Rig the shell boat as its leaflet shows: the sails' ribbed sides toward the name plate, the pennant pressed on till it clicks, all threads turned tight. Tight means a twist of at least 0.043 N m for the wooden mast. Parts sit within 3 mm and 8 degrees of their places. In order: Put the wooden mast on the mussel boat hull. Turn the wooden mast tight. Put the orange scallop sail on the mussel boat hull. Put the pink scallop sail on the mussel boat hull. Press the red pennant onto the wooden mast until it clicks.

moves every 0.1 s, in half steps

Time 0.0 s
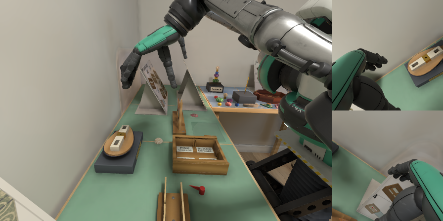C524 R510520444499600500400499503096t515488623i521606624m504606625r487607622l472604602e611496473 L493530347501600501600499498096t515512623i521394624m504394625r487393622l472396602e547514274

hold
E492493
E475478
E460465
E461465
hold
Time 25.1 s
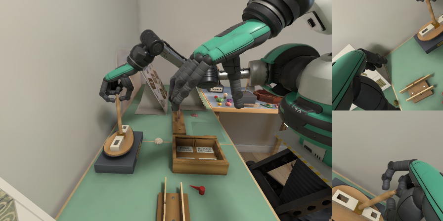C524 R462552372494600500400494503000t509535606i527556607m506544573r490541565l478540558e548539424 L522530316500600500600500498096t515512623i521394624m504394625r487393622l472396602e567519242

Rt505507498i496493498
Rt505505499
Rt505504498i497496498
Rt506504498
Rt506504497i496496497
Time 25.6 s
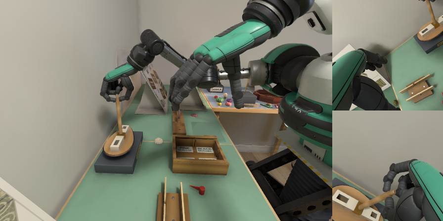C524 R462552372493600499400493503000t512535607i524555608m506544573r490541565l478540558e548539424 L522530316500600500600500498096t515512623i521394624m504394625r487393622l472396602e567519242

Rt506505497
Rt506505497i497496497
Rt506506497i498495497
hold
hold
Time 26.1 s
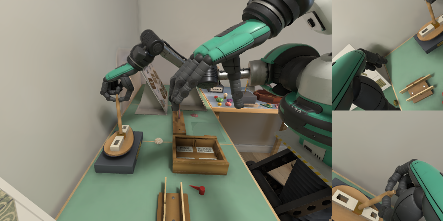C524 R462552372494600499400494503001t518534607i519557608m506544573r490541565l478540558e548539424 L522530317500600500600500498096t515512623i521394624m504394625r487393622l472396602e567519242

Rt502499500i499502500
Rt502498500i499505500
Rt501497500
Rt496498500i502503500
Rt492500500i506500500
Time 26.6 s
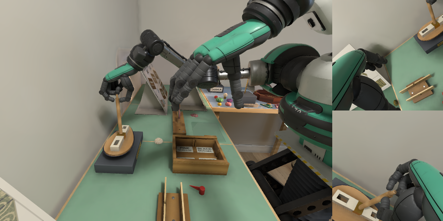C524 R462552372494600500400494503007t518531607i520561608m506544573r490541565l478540558e548539424 L522530316500600500600500498096t515512623i521394624m504394625r487393622l472396602e567519242

Rt489502500i509497500
Rt492503499i507496499
Rt497504499i502495499
Rt502506499i497493498
Rt505507499i496492498
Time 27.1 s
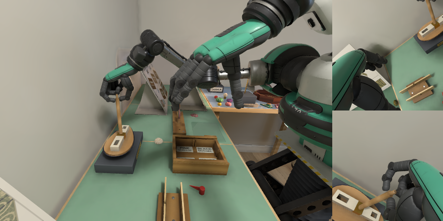C524 R462552372494600500400494503000t510536606i525554607m506544573r490541565l478540558e548539424 L522530316500600500600500498096t515512623i521394624m504394625r487393622l472396602e567519242

Rt506506499i497494498
Rt505505498i497496498
Rt505504498
Rt505504497i496496497
Rt506505497
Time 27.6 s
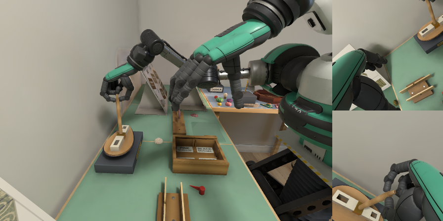C524 R462552372493600499400493503000t513535607i523555608m506544573r490541565l478540558e548539424 L522530316500600500600500498096t515512623i521394624m504394625r487393622l472396602e567519242

Rt506505497i496496497
Rt506506497
Rt505506497
Rt504506497
Rt502499500i500501500
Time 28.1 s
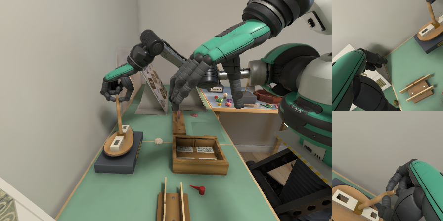C524 R462552372494600499400494503001t519534606i519557608m507544573r490541565l478540558e548539424 L522530317500600500600500498096t515512623i521394624m504394625r487393622l472396602e567519242

Rt502498500i500504500
Rt501498500i499505500
Rt498498500i501503500
Rt494499500i505501500
Rt490501500i508498500
